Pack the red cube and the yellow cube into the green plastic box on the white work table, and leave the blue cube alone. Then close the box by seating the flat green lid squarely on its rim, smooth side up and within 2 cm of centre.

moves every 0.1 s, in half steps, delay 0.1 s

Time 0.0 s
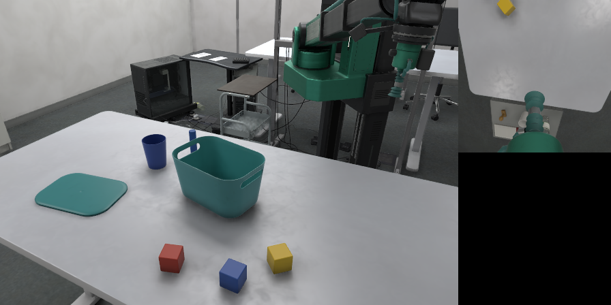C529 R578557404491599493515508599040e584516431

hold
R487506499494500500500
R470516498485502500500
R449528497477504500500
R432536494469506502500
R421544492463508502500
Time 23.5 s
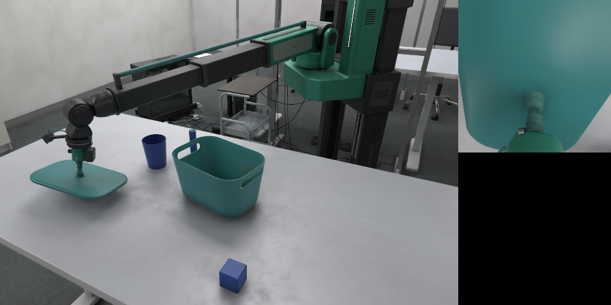C529 R389633460482597485488513598000e414586482

R518464497487500514500
R508482500
hold
R498500501
hold
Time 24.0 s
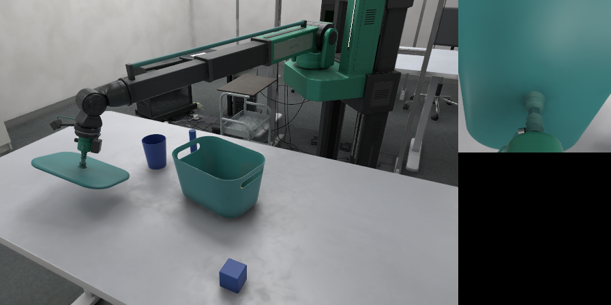C529 R392627460474594478487520597000e423580487

R504490499497500503500
R510472499492502508500
R520450499485504514500
R531434500478504518500
R539422500475504521500
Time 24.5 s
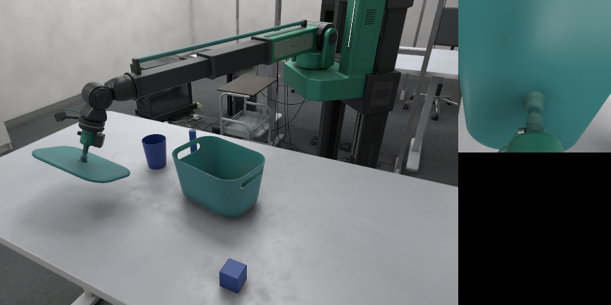C529 R394620459467590471487526596000e427577489

R547414498474506519500
R559412496479506514500
R569416496485506504500
R578426495489506497500
R583436494492508492500
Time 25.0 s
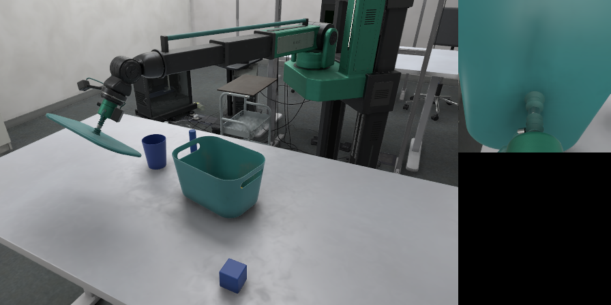C529 R409598458455579458488542590000e447563496

R593448493493508489500
R602462493493506489500
R608476493492506488500
R606492494494506487500
R608504493498508484500
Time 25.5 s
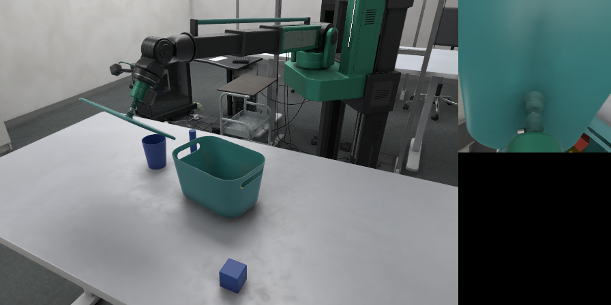C529 R435588456460580455498548587000e469552497

R606510494505508480500
R602514493512506476500
R595518493520506474500
R588522495524506473500
R588526495526506472500
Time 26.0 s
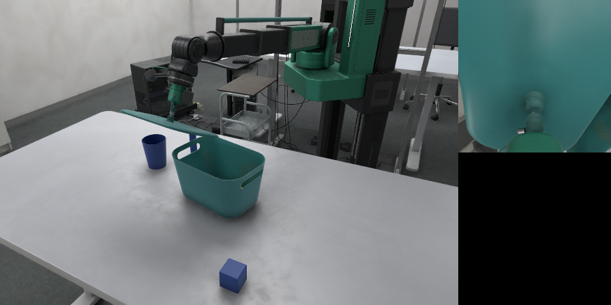C529 R462591454474590465513539591000e488550492

R586532495528506474500
R581538494529506476500
R575544494529506478500
R563546495530506479500
R549544497525504485500
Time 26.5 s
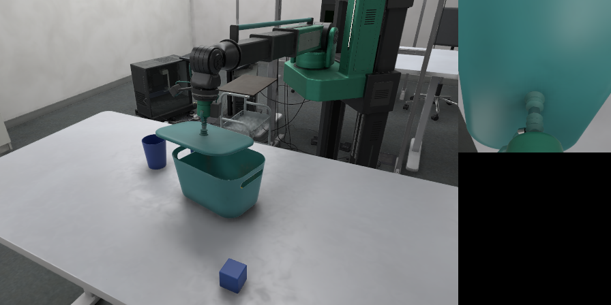C529 R483601453494599490524511596000e498554480

R537540498514502490500
R525530499507502494500
R510514499
hold
hold
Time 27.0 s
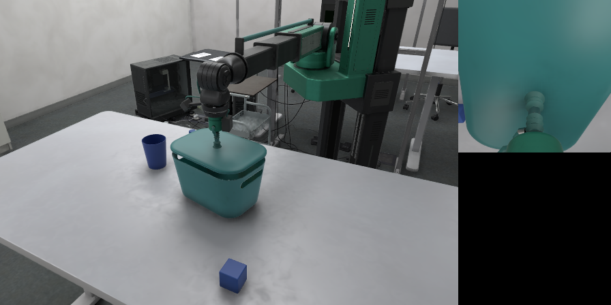C529 R490609452500600500527500596000e502561474

hold
R500508500
R500518500
R500520500
R500516500
R500514500
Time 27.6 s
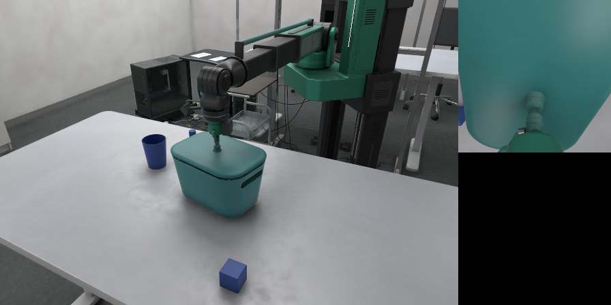C529 R490612452500600500527500596000e502564474

R500514500
R500512500
R500512500
hold
hold
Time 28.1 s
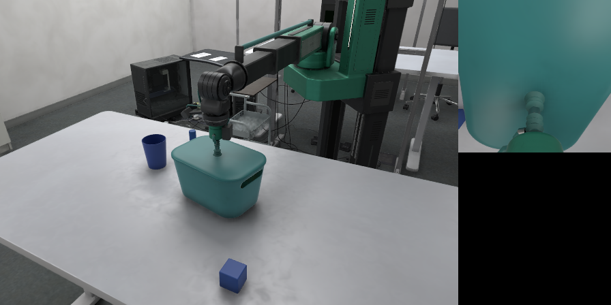C529 R490615452500600500527500596000e502567474

R500502500500500500530
R500496500
R500480500497500503500
R501458502489500507500
R504442505480500512500
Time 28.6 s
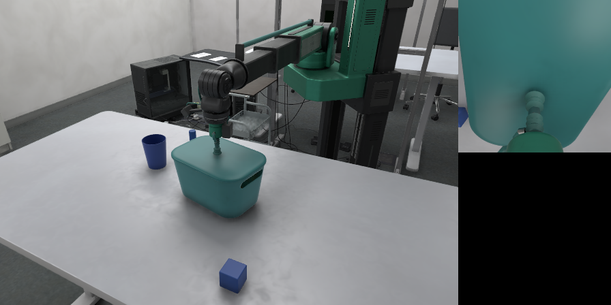C529 R490612452499600498527502596040e503565474

R505438511473500516500
R509438518467500517500
R513442525464500518500
R516446529466500520500
R517450531468500519500
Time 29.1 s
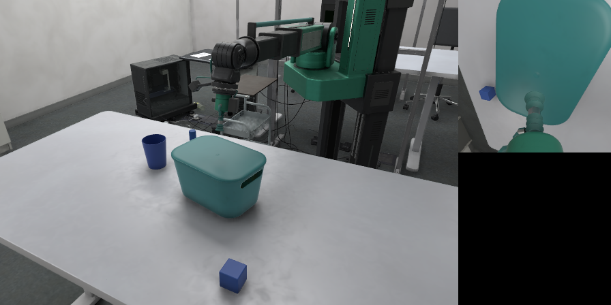C529 R492596456484595472524531592040e511554489

R516458527475500513500
R513466524482500509500
R508482514
R504494505497500503500
hold
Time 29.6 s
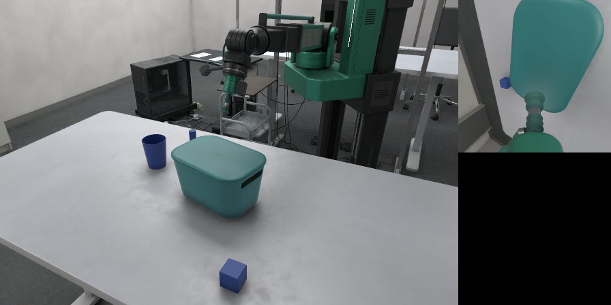C529 R496588462475587457520548585040e520549505

hold
hold
hold
hold
hold
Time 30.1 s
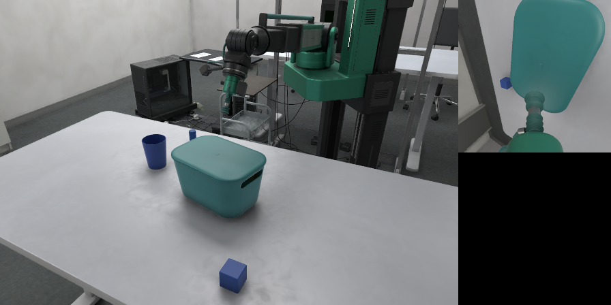C529 R496588462475587457520548585040e520549505

hold
hold
hold
hold
hold
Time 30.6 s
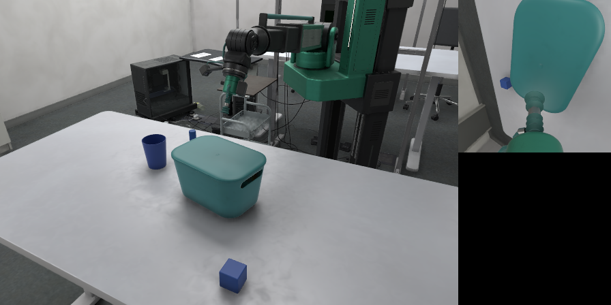C529 R496588462475587457520548585040e520549505

done
